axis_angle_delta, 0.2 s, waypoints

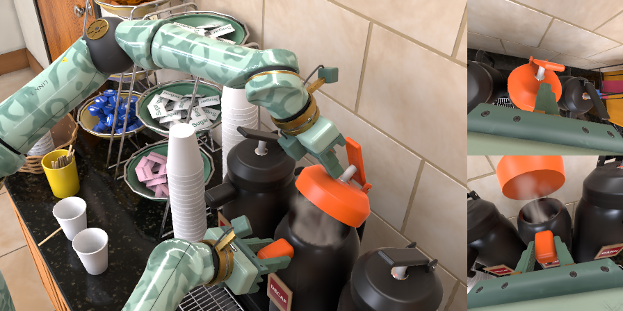R 526 293 328, 64 62 -45, 70 -71 0, 36. L 609 370 465, 51 14 -85, 60 -77 23, 0. Camera 566 -294 1027, -14 76 -64, 98 18 -1

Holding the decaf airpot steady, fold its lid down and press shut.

right position: 0.1 0.0 0.0; rotation: -0.66 0.41 -0.62 0.3; gripper: 2.5
left position: -1.3 -1.4 -1.1; rotation: -0.02 0.96 -0.27 0.6
